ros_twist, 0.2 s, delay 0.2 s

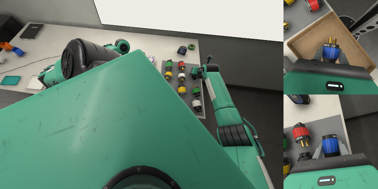R 680 251 29, 35 40 -85, 74 -67 -1, 49. L 240 397 111, 2 -50 -86, -100 -6 1, 49. Camera 85 54 694, 21 35 -91, 85 -52 0

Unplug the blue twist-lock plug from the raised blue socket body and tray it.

right_twist: {linear: {x: 0.002, y: -0.002, z: 0.006}, angular: {x: 0.00, y: 0.00, z: 0.00}}
right_gripper: {position: 0.039}
left_twist: {linear: {x: 0.000, y: 0.000, z: 0.000}, angular: {x: 0.00, y: 0.00, z: 0.00}}
left_gripper: {position: 0.039}
